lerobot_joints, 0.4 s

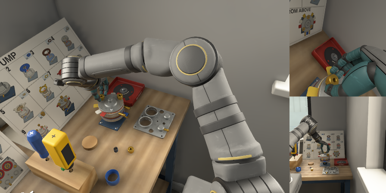R joints -126 -52 -122 84 -84 76 106, 536 -234 107, 0 -1 -100, 11 -99 1, 20, tips 11 23 104, 20 55 105, 5 55 106. Torso joints 573. Base. Camera 143 204 638, 33 -64 -69, -90 -43 -3
{"j1.pos": -126.0, "j2.pos": -52.4, "j3.pos": -121.8, "j4.pos": 83.5, "j5.pos": -84.5, "j6.pos": 76.0, "j7.pos": 105.5, "grip.pos": 24, "thumb_x.pos": 11.4, "thumb_y.pos": 22.5, "thumb_z.pos": 104.3, "index_x.pos": 19.7, "index_y.pos": 54.5, "index_z.pos": 105.2, "middle_x.pos": 4.9, "middle_y.pos": 55.2, "middle_z.pos": 105.5, "t1.pos": 573.3, "forward.pos": 0.0, "left.pos": 0.0, "turn_left.pos": 0.0}

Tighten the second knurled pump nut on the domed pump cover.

{"j1.pos": -100.0, "j2.pos": -55.7, "j3.pos": -106.8, "j4.pos": 97.6, "j5.pos": -82.5, "j6.pos": 41.8, "j7.pos": 44.4, "grip.pos": 25, "thumb_x.pos": 11.3, "thumb_y.pos": 23.5, "thumb_z.pos": 104.2, "index_x.pos": 19.7, "index_y.pos": 54.2, "index_z.pos": 105.2, "middle_x.pos": 4.9, "middle_y.pos": 55.4, "middle_z.pos": 105.5, "t1.pos": 573.2, "forward.pos": 0.0, "left.pos": 0.0, "turn_left.pos": 0.0}
